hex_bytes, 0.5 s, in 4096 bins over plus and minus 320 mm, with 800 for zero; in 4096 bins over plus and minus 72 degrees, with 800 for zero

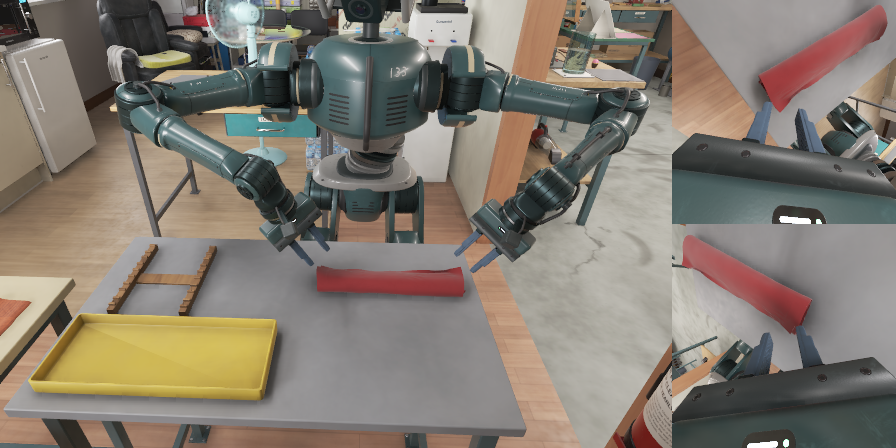R -40 521 694, 48 87 12, -73 47 -49, 34. L 270 522 675, -46 87 19, -65 -48 59, 34. Base. Camera 595, 0 55 84, 100 0 0

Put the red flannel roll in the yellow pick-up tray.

7BF8B180E94793EB05B1B7BC75A8166BD942503B15800800800
